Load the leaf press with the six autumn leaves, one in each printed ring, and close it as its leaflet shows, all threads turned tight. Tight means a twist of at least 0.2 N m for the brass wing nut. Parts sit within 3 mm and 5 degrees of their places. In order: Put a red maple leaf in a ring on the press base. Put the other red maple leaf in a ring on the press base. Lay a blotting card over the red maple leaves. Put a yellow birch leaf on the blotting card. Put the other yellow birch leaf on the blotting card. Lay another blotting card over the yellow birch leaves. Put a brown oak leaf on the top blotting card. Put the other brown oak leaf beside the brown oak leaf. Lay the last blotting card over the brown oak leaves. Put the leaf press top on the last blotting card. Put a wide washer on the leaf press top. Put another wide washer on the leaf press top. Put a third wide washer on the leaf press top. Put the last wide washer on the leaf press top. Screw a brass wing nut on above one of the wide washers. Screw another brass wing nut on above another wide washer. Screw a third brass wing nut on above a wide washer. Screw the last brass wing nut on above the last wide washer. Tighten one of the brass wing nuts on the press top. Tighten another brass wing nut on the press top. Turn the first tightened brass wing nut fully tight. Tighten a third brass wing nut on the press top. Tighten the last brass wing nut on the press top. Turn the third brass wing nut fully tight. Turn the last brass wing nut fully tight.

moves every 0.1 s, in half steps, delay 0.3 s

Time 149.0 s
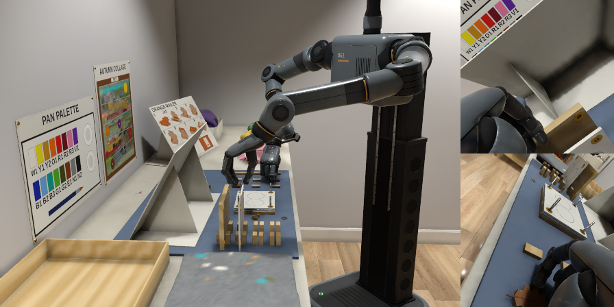C515 R542636659500600500462500407021t517520608i526570609m506544575r487540567e552544760 L508593537500600500600500491012t517467623i525439625m506439625r486439621e618528547

hold
hold
hold
hold
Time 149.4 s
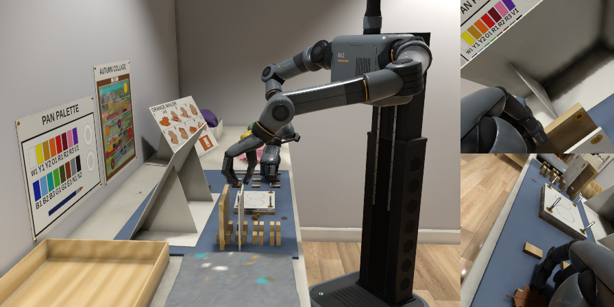C515 R542636659500600500462500407020t517520607i526569609m506544573r487540565e552544760 L508593537500600500600500491012t517467623i525439625m506439625r486439621e618528547

hold
hold
hold
hold
hold
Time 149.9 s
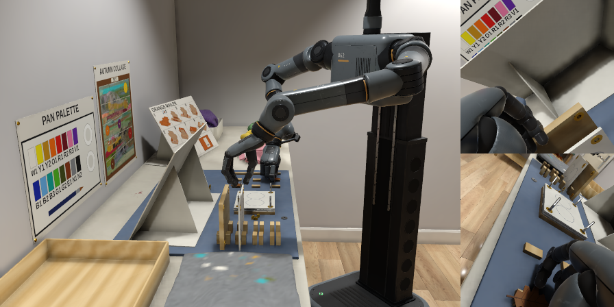C515 R542636659500600500462500407020t517520607i526569609m506544572r487540564e552544760 L508593537500600500600500491012t517467623i525439625m506439625r486439621e618528547

R500498500
hold
R500496500
R500490500
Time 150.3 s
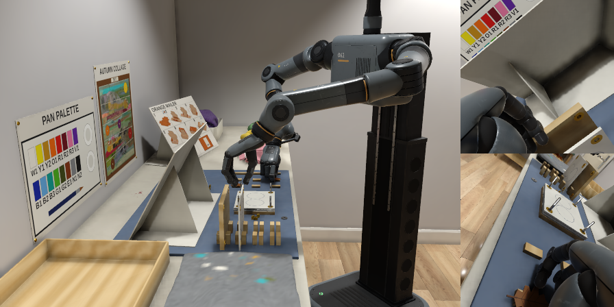C515 R542636659500600500462500407020t517520607i526569609m506544572r487540564e552544760 L508593537500600500600500491012t517467623i525439625m506439625r486439621e618528547

R499478496
R497464490
R491454468500502500500t500502501i500499501m500500503r500500502
R479450439t500504501i499496501e462492462
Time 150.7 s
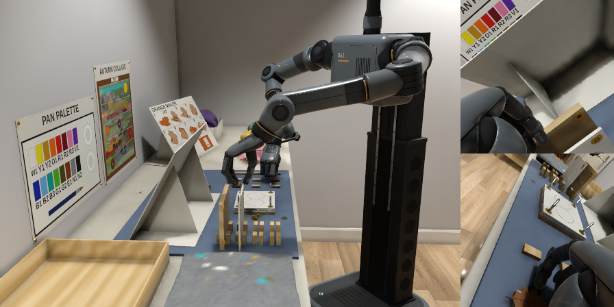C515 R542634659500600500462500407019t517521607i526568608m506544572r487540564e551542760 L508593537500600500600500491012t517467623i525439625m506439625r486439621e618528547

R471454414500502500500t500505500m500500502r500500502e451504439
R468462404500504500500t500505500i499495500e450512427
R468470401500504500500t500504500i499495500
R474478420t500503500i499495500
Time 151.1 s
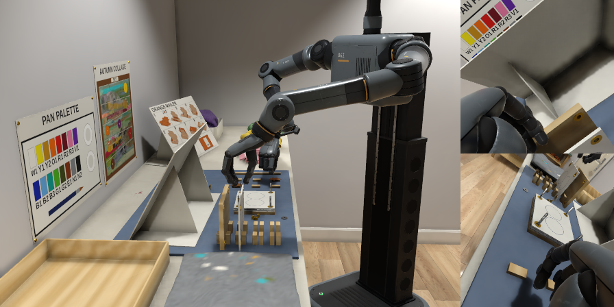C515 R539624649500600500461500408015t517523608i526566609m506544575r487540566e544540753 L508593537500600500600500491012t517467623i525439625m506439625r486439621e618528547

R487488461t500503500i499495500
R497496490t500503500i499494500
R501500502t500503500i499494500
Rt500504500i499494500
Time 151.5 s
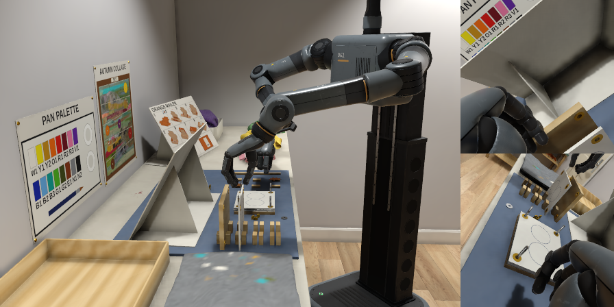C515 R533619631500600500460500408007t517528608i525560609m506544575r487540567e537543740 L508593537500600500600500491012t517467623i525439625m506439625r486439621e618528547

Rt500504499i499495499
Rt500505499
R502496512t500498500i501510500
R507488536t500491501i502517500
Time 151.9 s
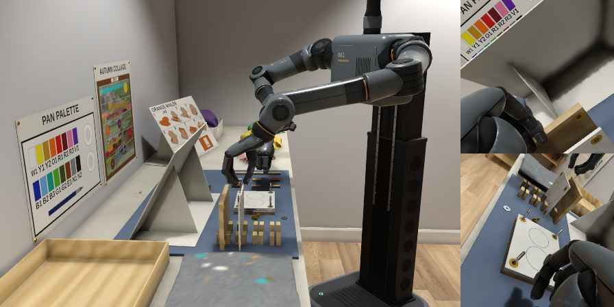C515 R533619631500600500460500409001t517531608i524553610m506544575r487540567e537543740 L508593537500600500600500491012t517467623i525439625m506439625r486439621e618528547

R512490563t500486501i502521500
R517506588t500486500i501516500
R518524601
R516536599
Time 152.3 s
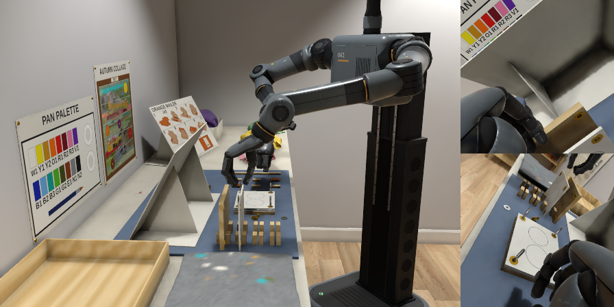C515 R533618634500600500460500409004t517531608i525559609m506544575r487540567e538542743 L507593537500600500600500491012t517467623i525439625m506439625r486439621e618528547

R516540584
R512540561
R507530539
R501514517
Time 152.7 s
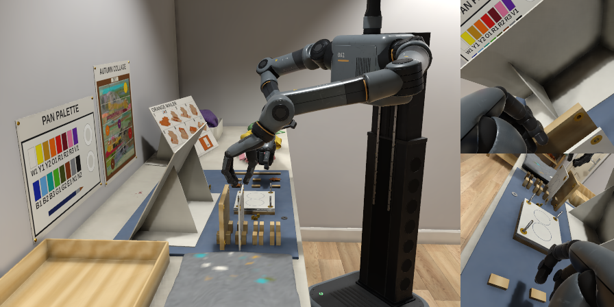C515 R536622654500600500459499409025t517518608i527575609m506544575r487540567e547536758 L508593537500600500600500491012t517467623i525439625m506439625r486439621e618528547

R500504503
hold
hold
R511516485500494500500
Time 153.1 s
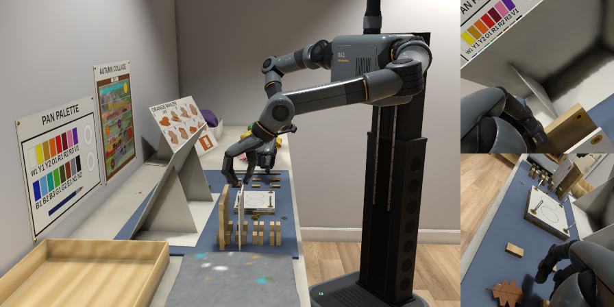C515 R538628663500600500459500409026t517517608i527575609m506544575r487540567e552535764 L508593537500600500600500491012t517467623i525439625m506439625r486439621e618528547

R522532473500490500500
R519536476500492500500
R511532488e494524484
R505526496e495514488
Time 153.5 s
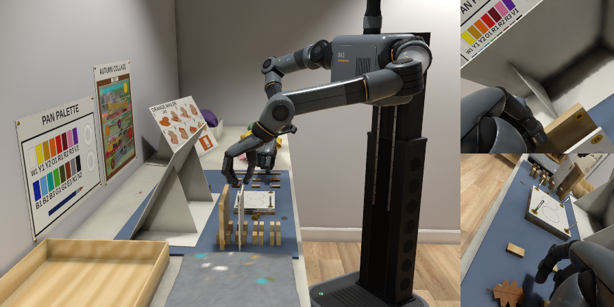C515 R540630661500600500462500407026t517517608i527575609m506544575r487540567e551539761 L508593537500600500600500491012t517467623i525439625m506439625r486439621e618528547

R502522499e502516493
R500512500e503510497
Re502504499
hold
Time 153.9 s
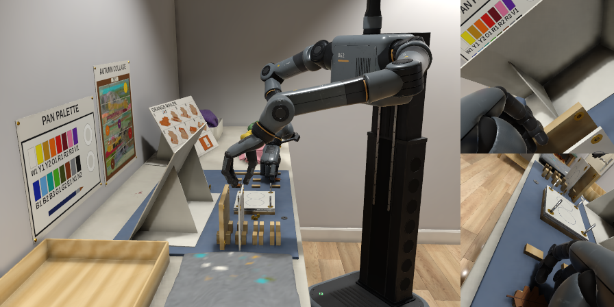C515 R542637658500600500464500407026t517517608i527575609m506544575r487540567e551544759 L508593537500600500600500491012t517467623i525439625m506439625r486439621e618528547

hold
R500498503502498499500t500505500i499496500
R500492503
R500490500i499495500
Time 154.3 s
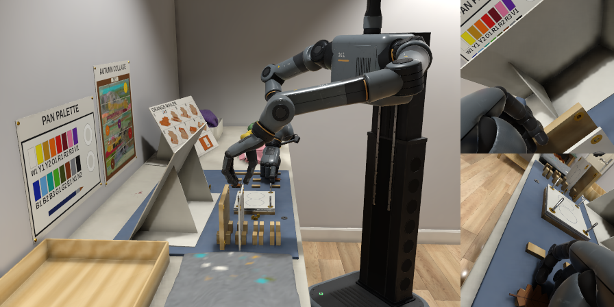C515 R542637658500600499464499407026t517517607i527575608m506544575r487540567e551544759 L508593537500600500600500491012t517467623i525439625m506439625r486439621e618528547

Rt500503500i499495500
Rt500498500i500499500m500500499
Rt500498500r500500499
Rm500500498r500500498
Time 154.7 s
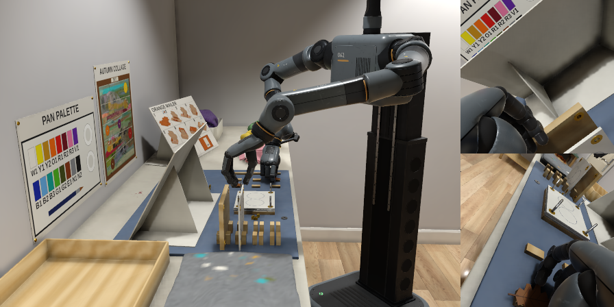C515 R542636658500600500465500406019t517522607i526570609m506544575r487540567e550542759 L508593537500600500600500491012t517467623i525439625m506439625r486439621e618528547

Rt500501500i500499500
hold
R500500500t500502500i500498500m500500502r500500502
Rt501500500i499495500
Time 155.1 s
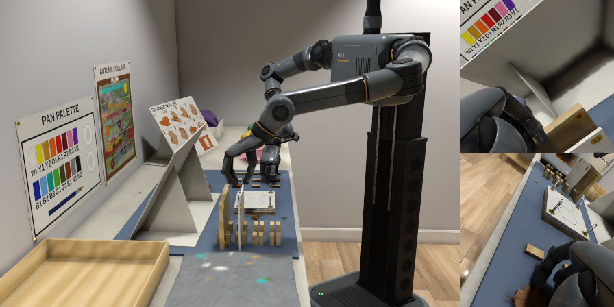C515 R542636658500600500465500406021t517520608i526570609m506544573r487540565e550542759 L508593537500600500600500491012t517467623i525439625m506439625r486439621e618528547

Rt500501500i500499500m500500501r500500501
Rm500500499r500500499
Rm500500498
Rr500500498
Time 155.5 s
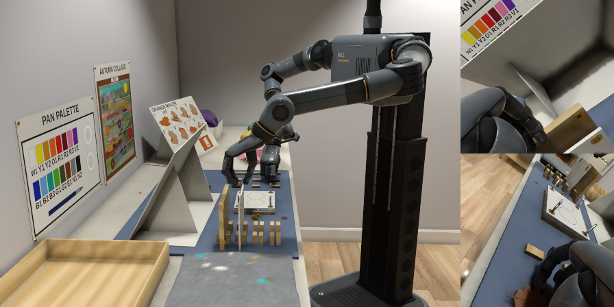C515 R542636658500600500465500406019t517521608i526568609m506544575r487540567e550542759 L508593537500600500600500491012t517467623i525439625m506439625r486439621e618528547

hold
hold
hold
R500498500r500500501
Rt500499500i500501500
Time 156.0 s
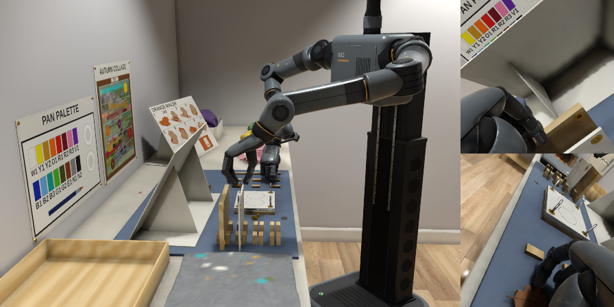C515 R542636658501600500465500406019t517521608i526569609m506544573r487540564e550542759 L508593537500600500600500491012t517467623i525439625m506439625r486439621e618528547

Rt500498500i500502500
hold
Ri500502500
Rt500501500m500500501r500500501
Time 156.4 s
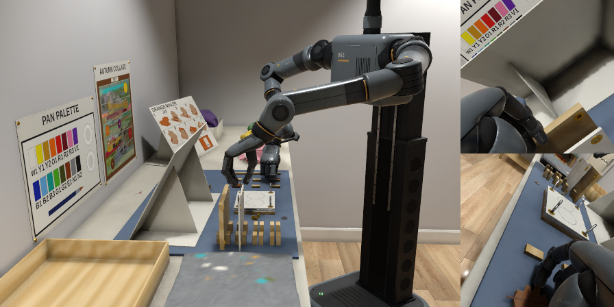C515 R542635658500600500465500406020t517521608i526570609m506544573r487540565e550542759 L508593537500600500600500491012t517467623i525439625m506439625r486439621e618528547

Rm500500502
Rt501503500i500497500r500500501
Rt500505500i499495500
hold
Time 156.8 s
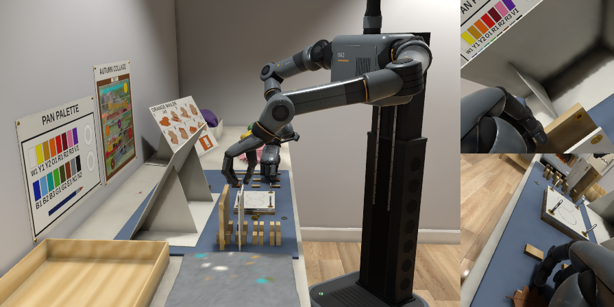C515 R542635658500600500465500406021t517520608i526572609m506544574r487540566e550542759 L508593537500600500600500491012t517467623i525439625m506439625r486439621e618528547

Rt500500499i500499500
Ri500500499m500500499r500500499
Rm500500498
hold
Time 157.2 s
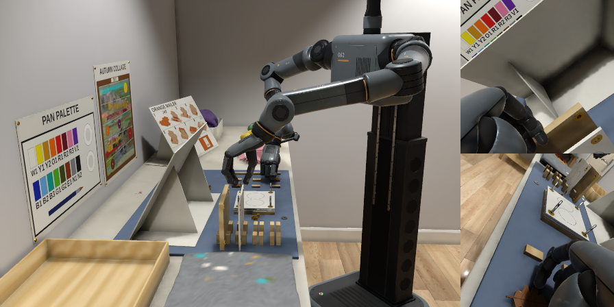C515 R542635658500600500465500406017t517522608i526569609m506544575r487540566e550542759 L508593537500600500600500491012t517467623i525439625m506439625r486439621e618528547

Rt500501500i500499500r500500499
hold
hold
hold
R500500500
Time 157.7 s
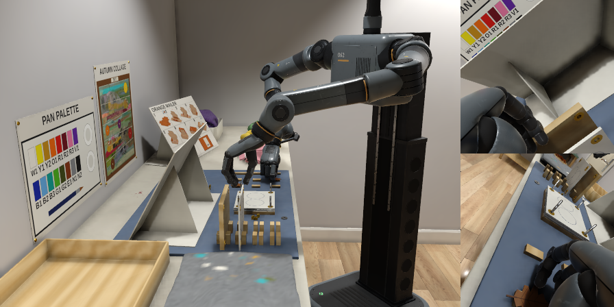C515 R542635658500600500465500406018t517522607i526569609m506544573r487540565e550542759 L508593537500600500600500491012t517467623i525439625m506439625r486439621e618528547

R500498500m500500499
hold
R500498500
R500496500
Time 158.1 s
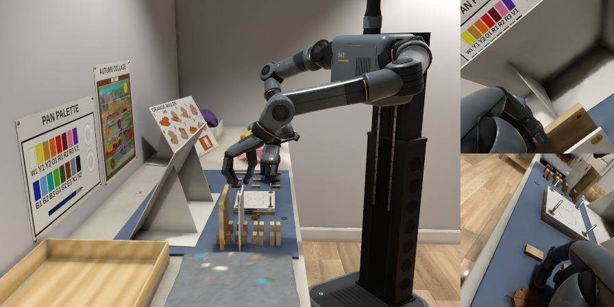C515 R542635658501600500465500406017t517522607i526569609m506544573r487540565e550542759 L508593537500600500600500491012t517467623i525439625m506439625r486439621e618528547

R500492500
R500488500
R499474493
R494458481
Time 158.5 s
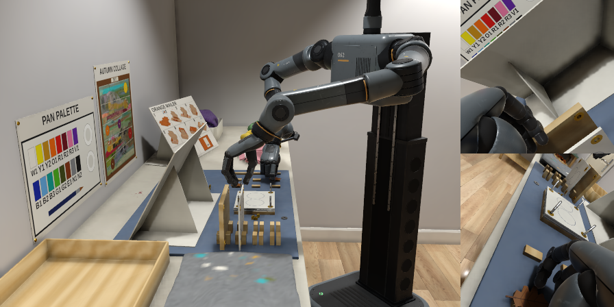C515 R542634658500600500465500406017t517523607i526569609m506544572r487540565e550541759 L508593537500600500600500491012t517467623i525439625m506439625r486439621e618528547

R484450453501502502500
R476452426501504502500
R470460407500504500500
R468466401500504500500i500499500
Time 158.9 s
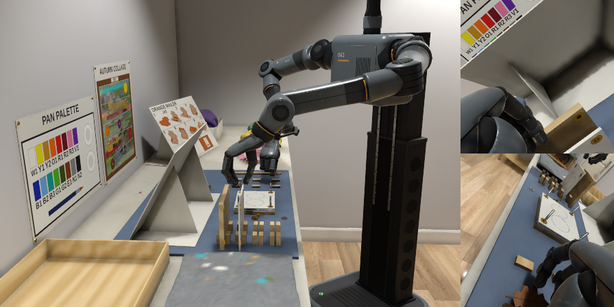C515 R540627654500600500465500406017t517523607i526569609m506544572r487540565e547538757 L508593537500600500600500491012t517467623i525439625m506439625r486439621e618528547

R467472399500506500500
R465478398498506501500
R465484398498504501500e469516408
R465488398498504501500e474510404
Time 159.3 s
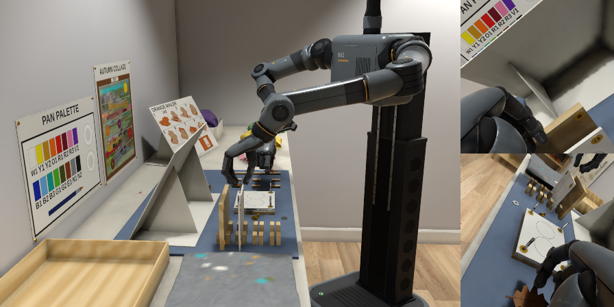C515 R535620636500600501462501408017t517523607i526569609m506544572r487540565e540541746 L507593537500600500600500491012t517467623i525439625m506439625r486439621e618528547

R465492398498504501500
R465498398498506501500
R467504399
R469510405500504500500
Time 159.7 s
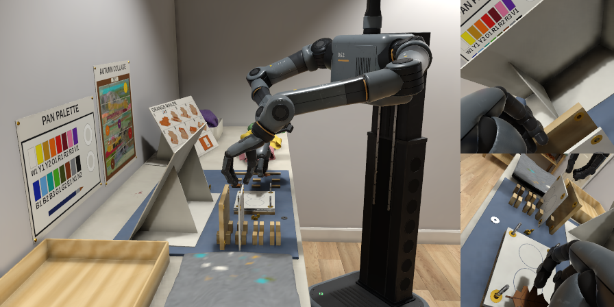C515 R526617611500600500459500409017t517523607i526569609m506544572r487540565e532545721 L508593537500600500600500491012t517467623i525439625m506439625r486439621e618528547

R475514424498504501500
R483516449498504501500
R489510475
hold
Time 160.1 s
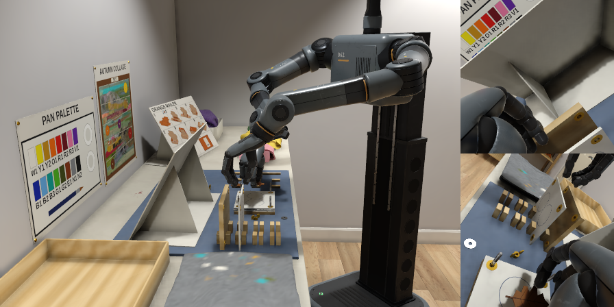C515 R520619591501600501456501410017t517523607i526569609m506544572r487540565e533548701 L508593537500600500600500491012t517467623i525439625m506439625r486439621e618528547

hold
hold
hold
hold
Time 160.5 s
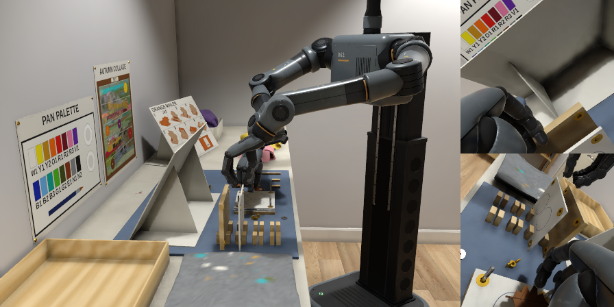C515 R519620587500600500455501411017t517523607i526569609m506544572r487540565e534549697 L508593537500600500600500491012t517467623i525439625m506439625r486439621e618528547

R497520500497502500500
R494538502
R495546504497502500500
R495542504499504498500e510518494
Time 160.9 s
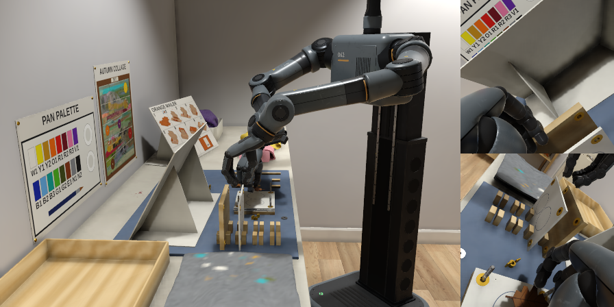C515 R519621587500600500454500411017t517523607i526569609m506544572r487540565e535550697 L508593537500600500600500491012t517467623i525439625m506439625r486439621e618528547

R497534503499502498500e506512495
R500522500e506510495
R500510500e504506499
Re503502500
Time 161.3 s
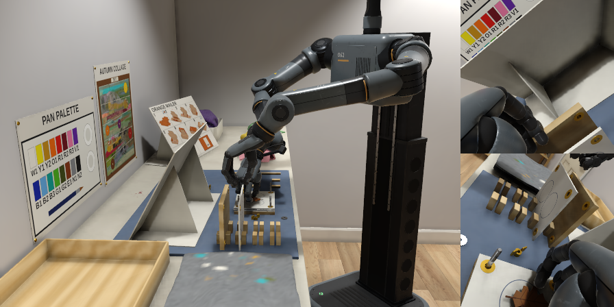C515 R518630588501600498453499412017t517523607i526569609m506544572r487540565e537554696 L508593537500600500600500491012t517467623i525439625m506439625r486439621e618528547

R498502501
hold
R500502500
hold
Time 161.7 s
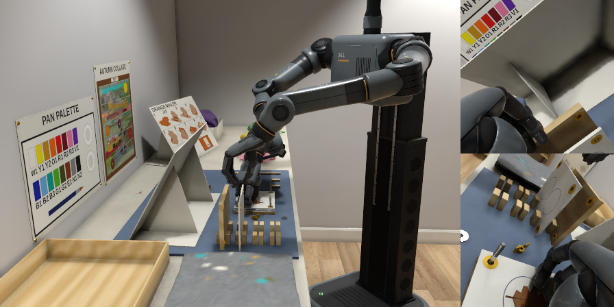C515 R518631588501600498453499412017t517523607i526569609m506544572r487540565e538554696 L508593537500600500600500491012t517467623i525439625m506439625r486439621e618528547

Rt500499500i500501500
Rt500498500i500502500
hold
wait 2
Ri500502501
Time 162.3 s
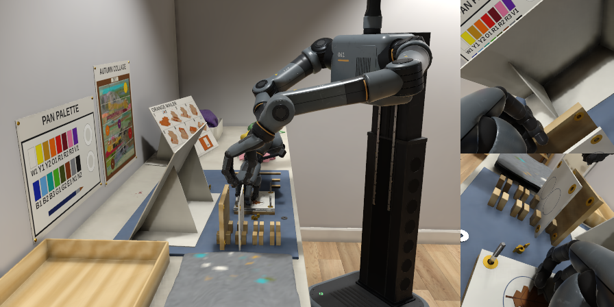C515 R518632588501600498453499412018t517522607i526569608m506544572r487540565e538555696 L508593537500600500600500491012t517467623i525439625m506439625r486439621e618528547

Rt500499501
Rt500498501
hold
R500500500t500496500i500504500
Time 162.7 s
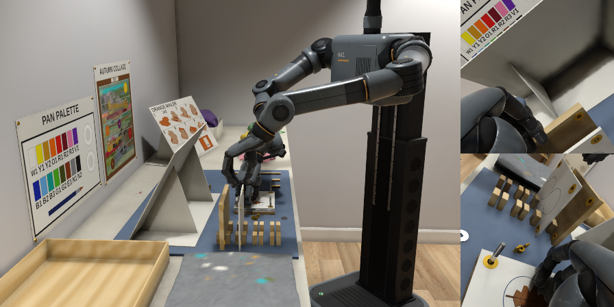C515 R518631588501600498453499412020t517521607i526570609m506544572r487540565e538555696 L508593537500600500600500491012t517467623i525439625m506439625r486439621e618528547

R500492500t500494500i500507500m500500501r500500501
R500480503t501494500i501508500m500500502
R498456507t500498500i500503500
R496440517t500501500i500499500m500500502r500500501
R488446550e473464555
R478460582e475462582
